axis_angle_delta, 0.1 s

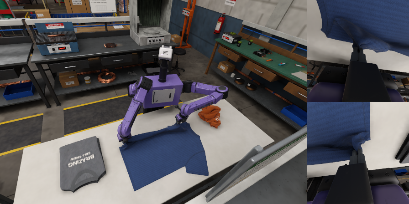R 368 -366 891, -23 -4 -97, 20 -98 -1, 5. L 299 108 940, -22 -5 -97, 20 -98 0, 4. Base. Camera 1033 -362 1909, -71 22 -67, 23 97 7

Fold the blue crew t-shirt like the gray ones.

right position: -0.1 0.0 0.1; rotation: -0.34 0.94 0.01 0.7; gripper: 0.7
left position: -0.1 0.0 0.1; rotation: -0.28 0.96 -0.02 0.7; gripper: 0.1
base: 0.0 0.0 0.0
